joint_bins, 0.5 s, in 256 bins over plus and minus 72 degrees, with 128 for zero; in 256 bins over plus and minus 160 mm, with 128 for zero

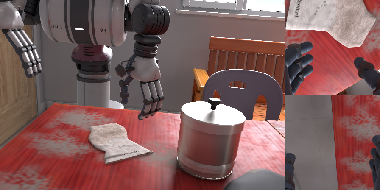R joints 152 16 54 88 -51 -71 -36, 633 -74 933, 0 0 -100, 0 100 0, 126, tips 0 -75 145, 23 74 147, 0 74 147, -23 74 147. L joints 166 -15 -16 113 40 -45 13, 551 244 831, -9 -9 -99, -64 -76 13, 71, tips 0 47 145, 23 -42 147, 0 -42 147, -23 -42 147. Torso joints 82. Camera 1209 281 1076, -95 -3 -31, -6 100 7

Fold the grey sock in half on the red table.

128 128 128 128 128 128 128 255 128 128 128 128 128 128 128 128 128 128 128 128 120 130 148 117 104 147 140 138 128 126 128 128 127 128 128 127 128 128 127 128 128
